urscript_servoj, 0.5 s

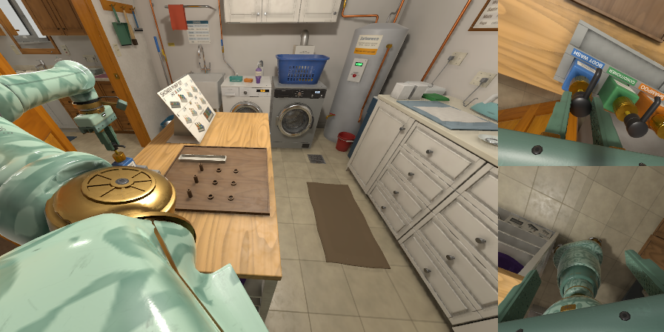R joints 129 32 -99 106 152 -110 108, 432 -117 260, 0 0 -100, 0 -100 0, 110. L joints 77 130 -82 69 139 -106 -57, 24 762 172, -1 0 -100, -49 -87 1, 25. Torso joints 297. Base. Head 55 39. Camera 131 68 484, 45 64 -63, 82 -57 0
servoj([2.2513, 0.5551, -1.7204, 1.8528, 2.6542, -1.9240, 1.8876]) # right
rq_move(0) # right
servoj([1.3482, 2.2728, -1.4312, 1.2047, 2.4207, -1.8442, -0.9866]) # left
rq_move(197) # left
set_torso([0.297])
set_base([0.000, 0.000, 0.0000])
set_head([0.9589, 0.6833])

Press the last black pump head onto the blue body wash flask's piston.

servoj([2.2544, 0.5445, -1.7209, 1.8467, 2.6578, -1.9250, 1.8916]) # right
servoj([1.3807, 2.2555, -1.4746, 1.1925, 2.3963, -1.8161, -1.0056]) # left
rq_move(254) # left
set_base([0.000, 0.000, -0.0001])
